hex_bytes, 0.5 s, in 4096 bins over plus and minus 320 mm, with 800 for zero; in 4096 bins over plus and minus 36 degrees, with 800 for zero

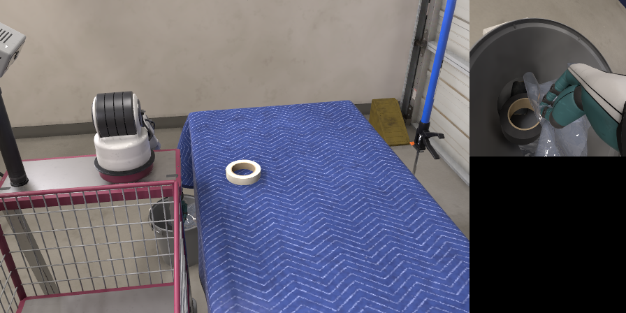R -294 1369 1663, -3 93 -35, 16 35 92, 0, tips 16 42 121, 22 51 126, 4 44 124, -12 47 122. Camera 1596, -1 52 85, 100 2 0

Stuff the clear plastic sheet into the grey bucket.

807813820823808803FFF800800800800800800800800800800800800
